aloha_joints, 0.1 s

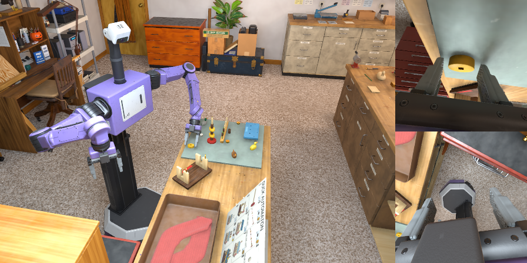R joints 145 85 59 99 -22 -147 109, 418 -482 333, 0 0 -100, -57 -82 0, 94. L joints 82 79 65 126 -77 -39 -30, 385 187 35, 15 -57 -81, 97 26 0, 58. Torso joints 801. Base. Camera 1206 -1054 1130, -44 70 -56, 85 52 -1
[1.434, 1.382, 1.139, 2.203, -1.347, -0.686, -0.515, 0.61, 2.522, 1.477, 1.032, 1.729, -0.383, -2.566, 1.900, 1.00, 0.801, 0.000, 0.000, 0.000]

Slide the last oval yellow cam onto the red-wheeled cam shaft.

[1.430, 1.376, 1.135, 2.200, -1.358, -0.676, -0.511, 0.61, 2.522, 1.477, 1.032, 1.729, -0.383, -2.566, 1.899, 1.00, 0.801, 0.000, 0.000, 0.000]
